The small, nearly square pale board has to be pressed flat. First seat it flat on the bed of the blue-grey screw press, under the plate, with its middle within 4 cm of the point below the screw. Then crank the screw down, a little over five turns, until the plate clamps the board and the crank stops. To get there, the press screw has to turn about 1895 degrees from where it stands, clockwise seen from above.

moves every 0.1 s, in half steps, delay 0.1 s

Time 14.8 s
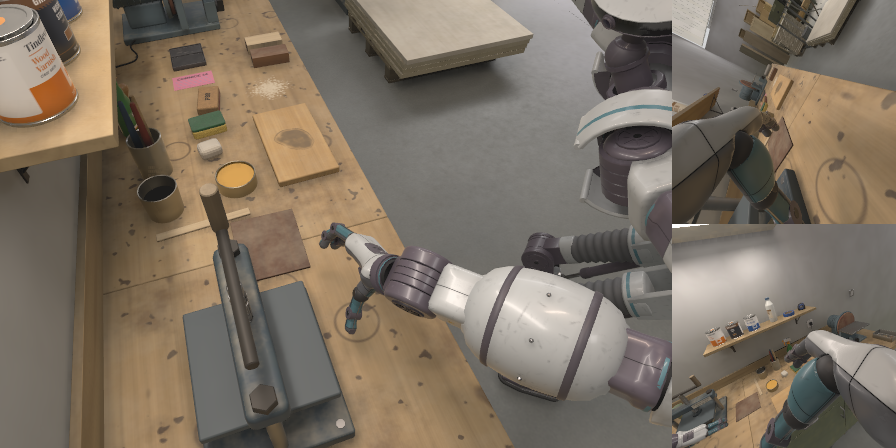C548 R566563510464567435409492541119t521486652i530630654m506630655e635612612 L497685377449586502519513403119t521528644i530356645m506356646e621624293

L498462474467522502500t500497502i500511507m500511506
L495462472466522503500t500497502i500511505m500511504
L496462473466520503500t500494503i500511503m500511501
L498462474465520505500t500492504i500510501m500511500e481494504
L496462473463520504500t500490505i500508500m500510500e479496503
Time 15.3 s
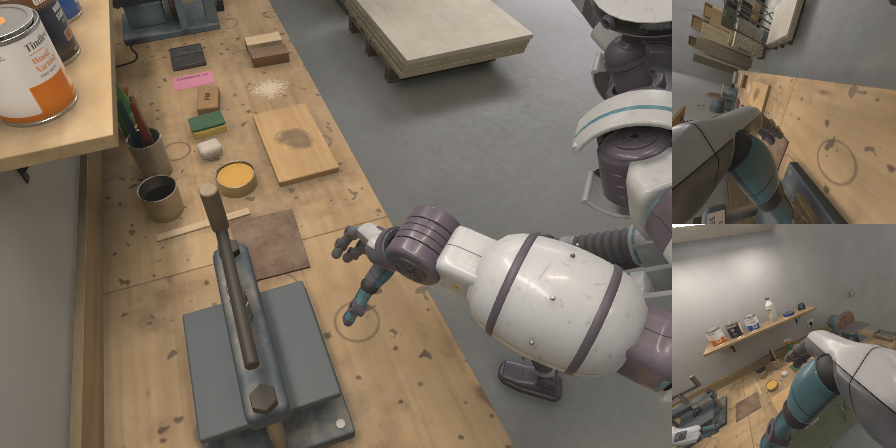C548 R566563510464567435409492541119t521486652i530630654m506630655e635612612 L499675370445583486501485401119t521521648i530374654m506374654e620620294

L495464475464520502500t500490504i500508500m500510500
L495464475464518502500t500489502i500509500m500510500
L494464477464520502500t500491501i500510500m500511500
L496462478464520502500t500492500i500510500m500511500
L495462479466520501500t500492500i500510500m500511500
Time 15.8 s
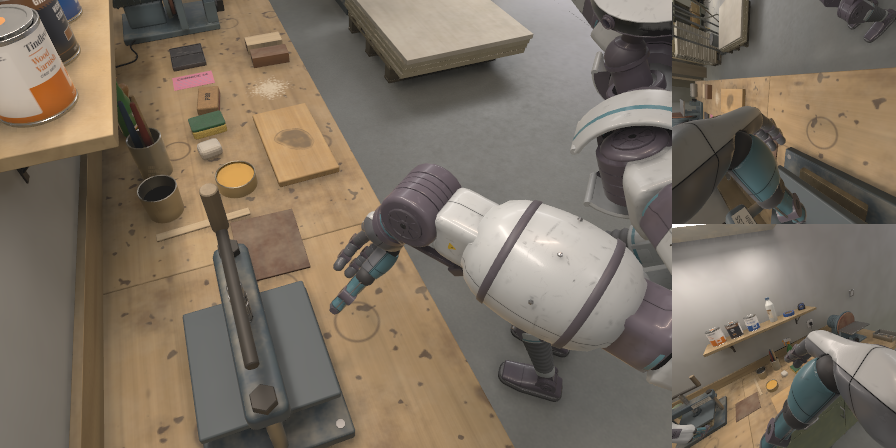C548 R566563510464567435409492541119t521486652i530630654m506630655e635612612 L498665363439574472485454412095t521505653i530389654m506391654e615618295

L495462479466518501500t500490500i500506500m500505500
L494464481465520498500t500489500i500505500m500505500
L492464483465520498500t500489500i500505500
L493462485465520498500t500489500
L492462487465518498500t500498500
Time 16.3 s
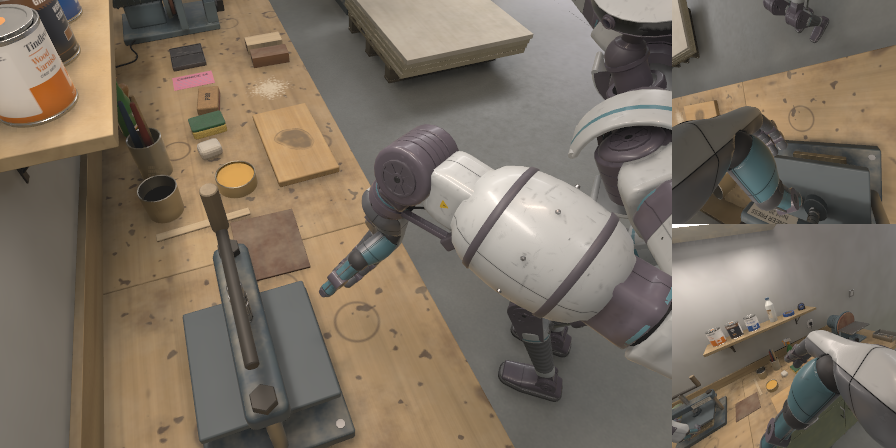C548 R566563510464567435409492541119t521486652i530630654m506630655e635612612 L496654357432563462469429437066t521488653i530402654m506402654e606616297

L491462489465518495500t501488499i500510499m500505499
L490462490465518495500t500499500i500501500m499500500e452506510
L490464490465518495500t500498500i500499500m500499500
L488464492465518495500i500495501
L490462493464518492500
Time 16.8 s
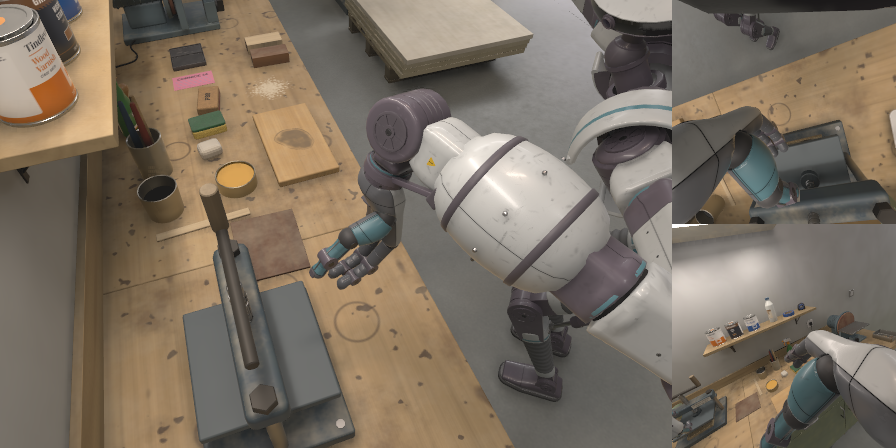C548 R566563510464567435409492541119t521486652i530630654m506630655e635612612 L494644354427554457459416465057t522482653i530405654m506404654e597617299

L488464497464518492500t500499500
L487466498464518492500
L484468501464518492500
L483468503464518492500e483444525
L481468506464516492500e507392536
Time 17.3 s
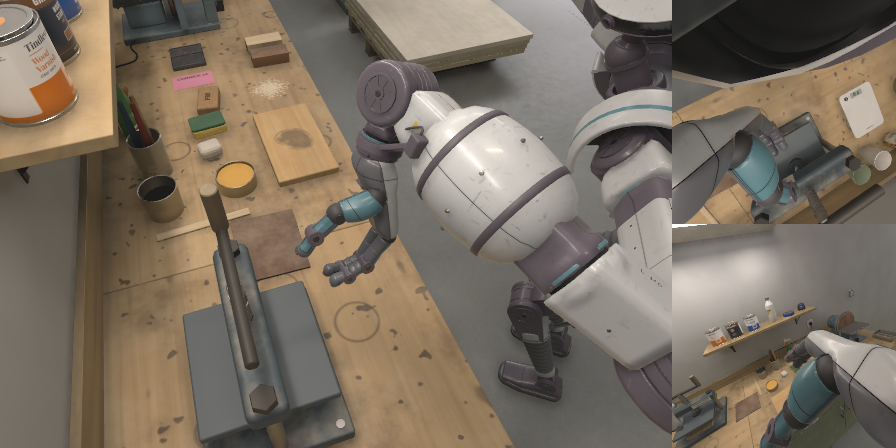C548 R566563510464567435409492541119t521486652i530630654m506630655e635612612 L490635353423545454450414500058t522481653i530403655m506403654e586615303

L480466508464518492500e524358550
L479468512464518492500e526352564
L477472513467518492500e514378565
L474476516465518491500
L470480516466518489500
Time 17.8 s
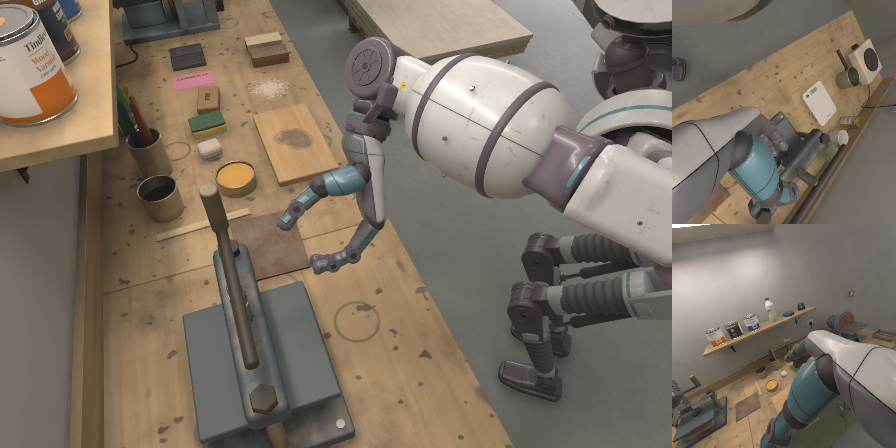C548 R566563510464567435409492541119t521486652i530630654m506630655e635612612 L485626355419536453446423534058t522481653i530403655m506403654e589584316

L469482517466516489500
L468482522465516491500
L467482526465516491500
L466484528464516490500
L465486530464514490500
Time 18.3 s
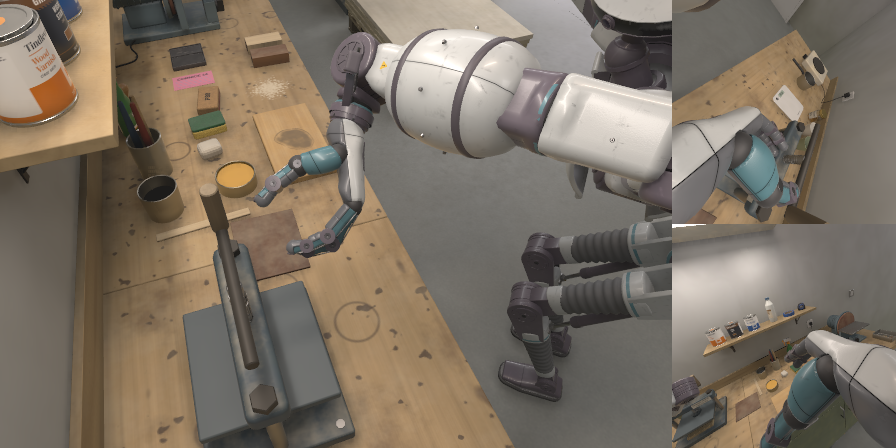C548 R566563510464567435409492541119t521486652i530630654m506630655e635612612 L476621360416529455447444563058t522481653i530403655m506403654e583570331

L464488528464514490500e465476551
L464486528465516491500e467484545
L461488524465516491500e473480547
L453490519470514491500e472478551
L444498508474510492500t500498500i500502500m500501501e467490545
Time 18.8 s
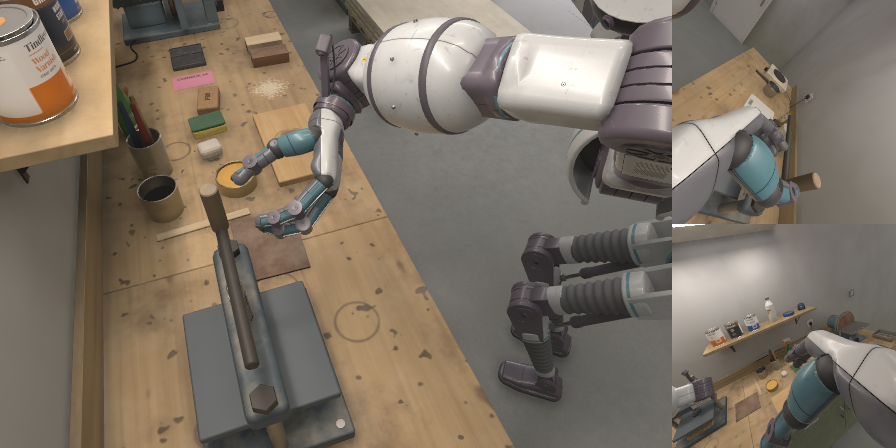C548 R566563510464567435409492541119t521486652i530630654m506630655e635612612 L465617368412523458453476585058t522481653i530403655m506403654e574561348

L436508490483506496500t500495500i500506500m500505501
L433516474t500491500i500509500m500508500
L438514467t500489500i500510500m500510500
L444508469t500489500i500511500m500510500
L454502476t500490500i500511500m500511500
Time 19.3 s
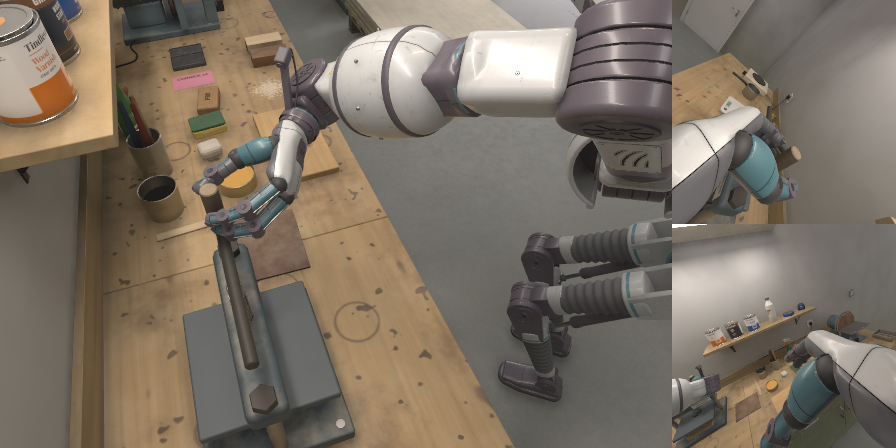C548 R566563510464567435409492541119t521486652i530630654m506630655e635612612 L451618365412522459455486588041t522473653i530412655m506411655e567563352

L464500482t500490500i500511500m500511500
L481502489t500490500m500511500
L493502495t500492500i500507500m500506500
Lt499496500m500504500
Lt500499499i500504499m500502499
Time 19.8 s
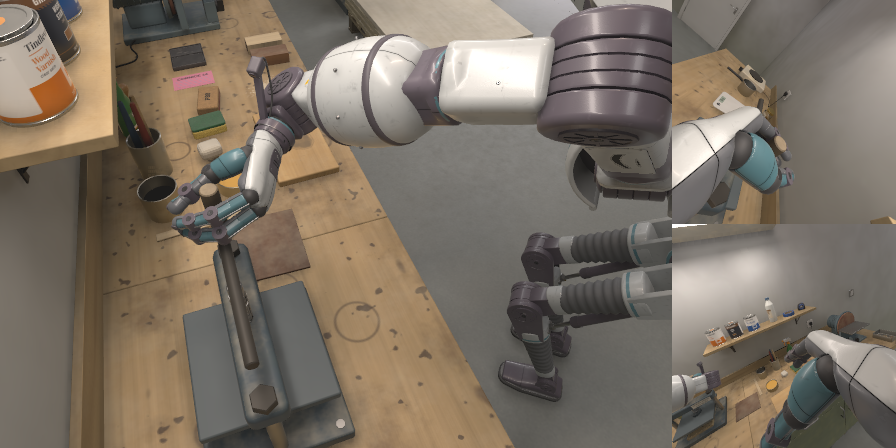C548 R566563510464567435409492541119t521486652i530630654m506630655e635612612 L443619361411521459455485588009t522457653i530428655m506428655e563565353

Lt500493498i500506498m500504499
Lt500499500i500500499m500501500
L512500503i500498500
L539500510i500497501
L572498515
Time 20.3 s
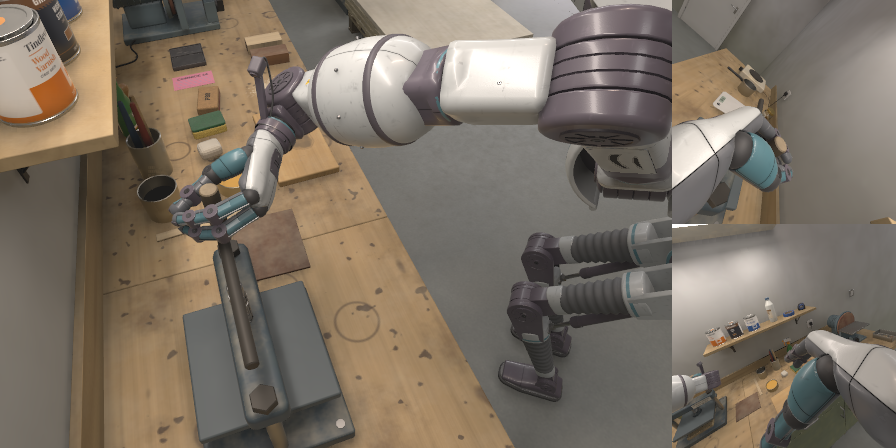C548 R566563510464567435409492541119t521486652i530630654m506630655e635612612 L444619361411521459455485588004t522454653i530430654m506430655e565565352

L598498516
L613498502
L614498479t501496499
L601500448m499500499e585502432
L581500420t501495499
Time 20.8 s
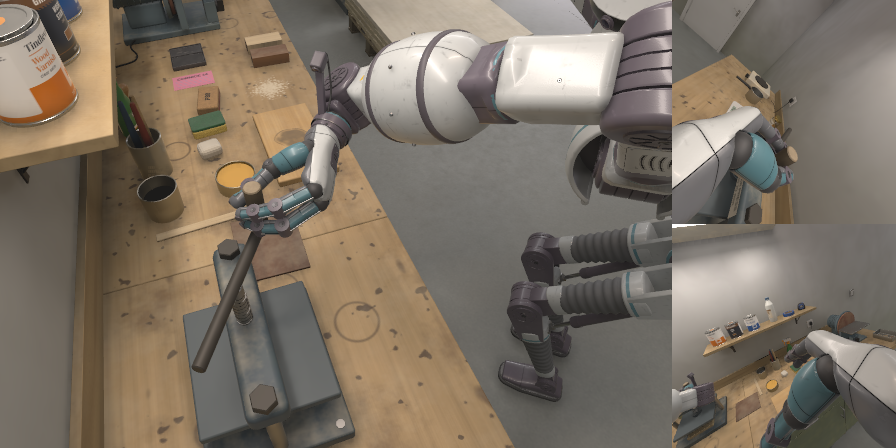C548 R566563511464567435409492541119t521486652i530630654m506630655e635612612 L467619362411521459456485589008t521458654i530429655m506429655e578561344

L552502400
L519502387t501496499
L491502382
L471500386t501497500m501500500
L456500390e516522472
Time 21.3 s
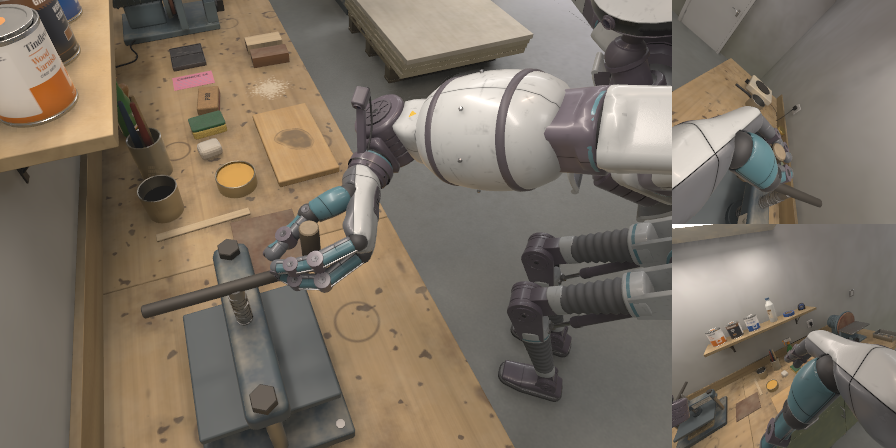C548 R566563510464567435409492541119t521486652i530630654m506630655e635612612 L478619338411521459456485589005t522454653i530429655m505429654e598565329

L447500393t500499500e503524475
L438502397e488526479
L427502404t500501500e474528485
L414502420e455532491
L402502438t500501500e436536498
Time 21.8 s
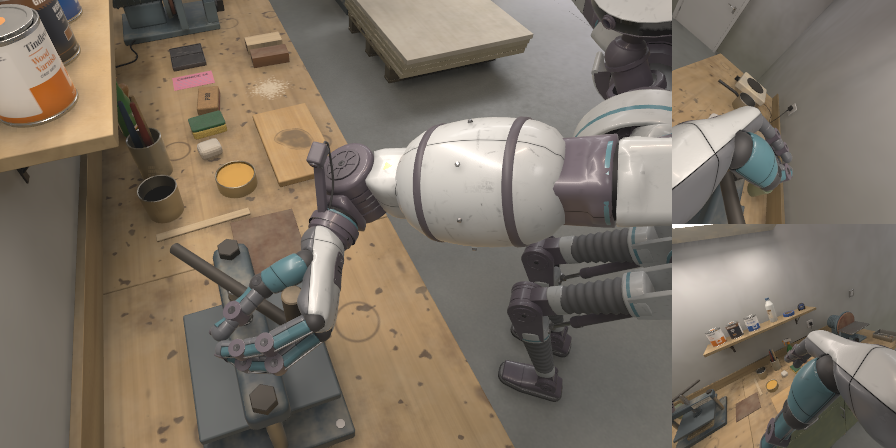C548 R566563510464567435409491541119t521486652i530630654m506630655e635612612 L464619311411522459455485588003t522453653i530429655m506429654e597571323

L392504467t499501500e418536507
L385504499t499502500e403534521
L386504531e397528536
L393504557t500501500
L409504580
